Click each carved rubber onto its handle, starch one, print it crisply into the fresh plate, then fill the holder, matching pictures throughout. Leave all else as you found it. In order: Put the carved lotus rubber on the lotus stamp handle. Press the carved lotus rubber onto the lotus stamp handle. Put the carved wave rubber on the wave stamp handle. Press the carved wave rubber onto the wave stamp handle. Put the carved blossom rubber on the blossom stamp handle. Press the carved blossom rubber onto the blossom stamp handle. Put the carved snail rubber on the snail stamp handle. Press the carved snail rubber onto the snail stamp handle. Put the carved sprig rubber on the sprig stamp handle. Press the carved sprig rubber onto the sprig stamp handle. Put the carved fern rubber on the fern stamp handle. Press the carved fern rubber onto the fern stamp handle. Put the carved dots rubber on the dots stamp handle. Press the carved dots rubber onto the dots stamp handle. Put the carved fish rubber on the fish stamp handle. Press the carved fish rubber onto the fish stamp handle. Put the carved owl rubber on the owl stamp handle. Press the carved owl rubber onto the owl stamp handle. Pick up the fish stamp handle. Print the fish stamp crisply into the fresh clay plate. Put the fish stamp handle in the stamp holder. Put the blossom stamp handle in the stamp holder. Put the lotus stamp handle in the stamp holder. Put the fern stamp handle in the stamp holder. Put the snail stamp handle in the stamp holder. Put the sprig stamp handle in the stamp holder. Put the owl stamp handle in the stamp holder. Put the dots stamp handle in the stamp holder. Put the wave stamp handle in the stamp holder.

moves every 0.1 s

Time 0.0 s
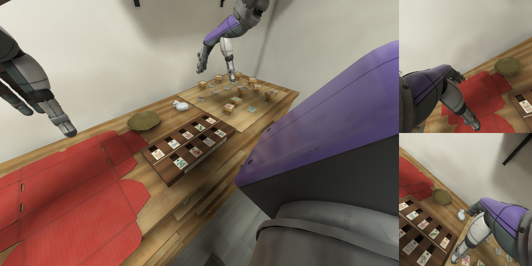C544 R512536353500600500421500561096t515488623i521606624m504606625r487607622e579469286 L439533294500600500579500439096t515512623i521394624m504394625r487393622e415495218 E448543

hold
R500497500 L500497500e498505503
R500490500e501491499 L500490500e496510508
R500481500e501483499 L501481500e497510511
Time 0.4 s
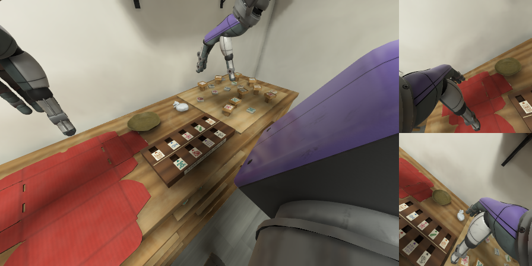C544 R511535354500600500421500561096t515488623i521606624m504606625r487607622e579470286 L438532295500600500579500439096t515512623i521394624m504394625r487393622e414499219 E448543

R501475499e501478498 L501475500e499506511
R501472499e500477497 L500472500e501503511
R500476500e500479499 L500477500500500501500e502500509
R499480501e500480500 L500480500e502499508
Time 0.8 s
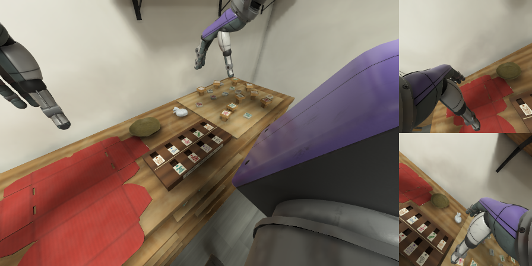C544 R510533355500600500421500561096t515488623i521606624m504606625r487607622e577470287 L437530296499600500579501439096t515512623i521394624m504394625r487393622e413509225 E448543

R499482501e500480501 L500481500e503499508
R500483501e500479501 L499484500e503501507
R500490500e499483502 L500491500500500499500e502500504
R499498500 L500499501e500501501
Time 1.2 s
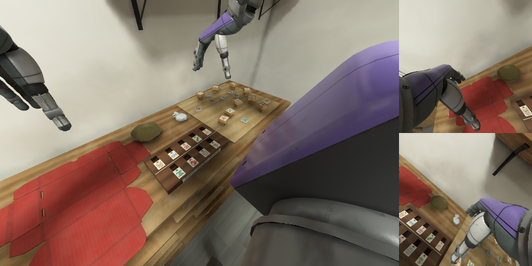C544 R508535356500600500421500561096t515488623i521606624m504606625r487607622e576469288 L436532297500600500579500439096t515512623i521394624m504394625r487393622e412516228 E448543

hold
R500500500 L500500500
hold
hold
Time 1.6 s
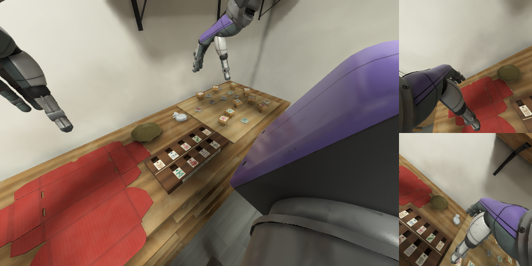C544 R508536356500600500421500561096t515488623i521606624m504606625r487607622e575469289 L436533297500600500579500439096t515512623i521394624m504394625r487393622e412517228 E448543

hold
Ri501500500r500489501
Ri502500500m501500500r500458494
Ri502500500m502500500r502437467
Rm502500500r503450448
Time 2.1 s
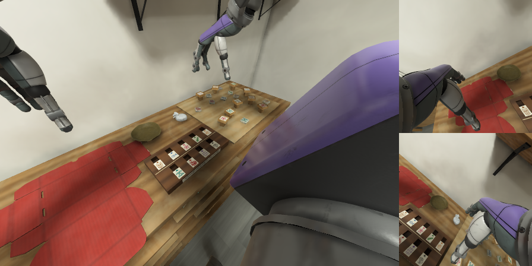C544 R508535356500600500421500561096t515488623i523605624m505606625r487576620e575469289 L436533297500600500579500439096t515512623i521394624m504394625r487393622e412517228 E448543

Rr502479458
Rr501497480
Rr500499493
Rr500500495
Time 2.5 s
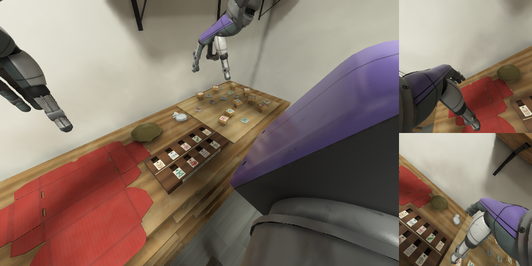C544 R508535356500600500421500561096t515488623i523606624m506606625r490540570e575469289 L436533297500600500579500439096t515512623i521394624m504394625r487393622e412517228 E448543

R499500500
R495499502501499503500
R488497504502498506500
R481495506503496510500e505508508
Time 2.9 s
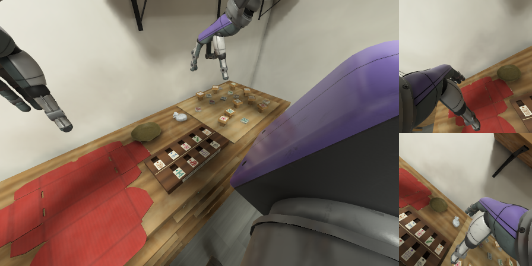C544 R507535357497600501420497560096t515488623i523606624m506606625r490540566e576470290 L436533297500600500579500439096t515512623i521394624m504394625r487393622e412517228 E448543

R474492508505496514500e505510511
R469488511507496519500e508514515
R465483514509497522500e510518519
R465478518510498524500e510522522
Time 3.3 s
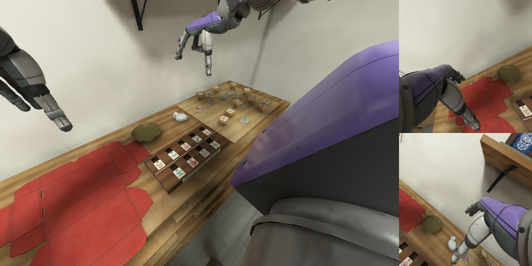C544 R493530361472595510421471554096t515488623i523606624m506606625r490540566e579475296 L436533297500600500579500439096t515512623i521394624m504394625r487393622e412517228 E448543

R465474522511501527500e509527525
R470471527510506528500e509530526
R478471531509511528500e508534527
R486472536508515527500e507538528
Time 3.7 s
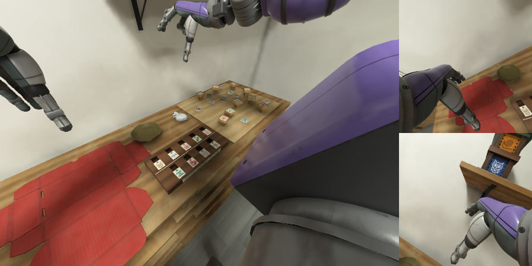C544 R479517373440575526443437552096t515488623i523606624m506606625r490540566e582486306 L436532297500600500579500439096t515512623i521394624m504394625r487393622e412516228 E448543

R496480541505521524500e505542529
R506491544501525520500e502545529
R514505545496527515500e498548528
R521518545492529509500e495553527
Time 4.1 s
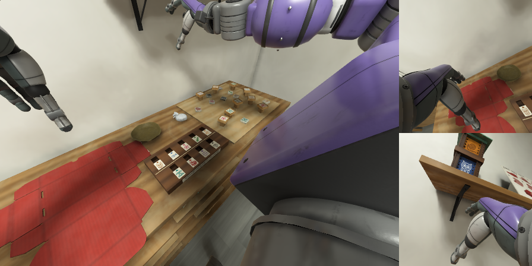C544 R480512391433556549482424563096t515488623i523606624m506606625r490540566e583504318 L436533297500600500579500439096t515512623i521394624m504394625r487393622e412517228 E448543

R526530543488530502500e490556526
R529537540485528496500e486557523
R530541536484523491500e480556520
R529541532484518487500e475553518
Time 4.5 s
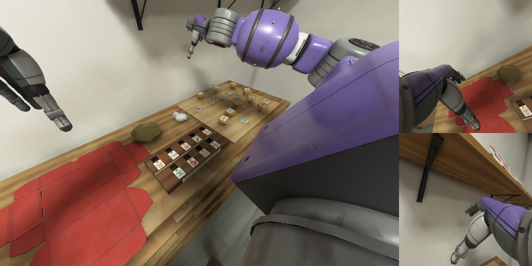C544 R492526408456569558507438578096t515488623i523606624m506606625r490540566e577526327 L436532297500600500579500439096t515512623i521394624m504394625r487393622e412516228 E448543

R526540528484513485500e471549515
R520540522483508484500e467542513
R515543516482503484500e466538510
R507541509482499485500e465531508
